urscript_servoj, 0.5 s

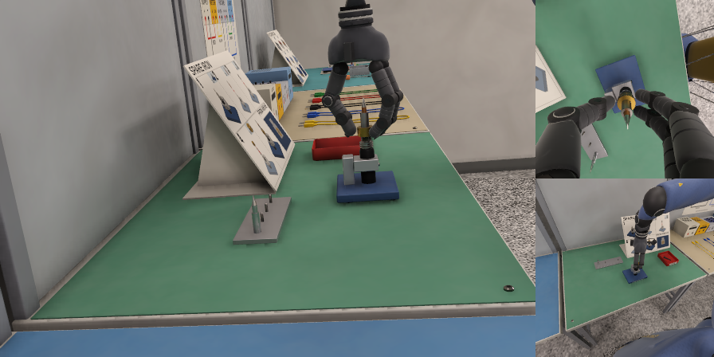R joints 139 24 -111 126 -63 36 25, 538 -18 128, -1 0 -100, -98 21 1, 31, tips 0 -27 176, 15 26 178, -15 26 178. Torso joints 460. Base. Camera 353 1046 337, 33 -91 -26, -95 -31 -11
servoj([2.4296, 0.4127, -1.9413, 2.2061, -1.0926, 0.6324, 0.4368])
rq_move(203)
set_thumb([0.000, -0.027, 0.176])
set_index([0.015, 0.026, 0.178])
set_middle([-0.015, 0.026, 0.178])
set_torso([0.460])
set_base([0.000, 0.000, 0.0000])

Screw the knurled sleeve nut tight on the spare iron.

servoj([2.4735, 0.3925, -1.9903, 2.2092, -1.0343, 0.6376, -0.5266])
rq_move(204)
set_index([0.015, 0.026, 0.179])
set_middle([-0.015, 0.027, 0.178])
set_base([0.000, 0.000, 0.0003])
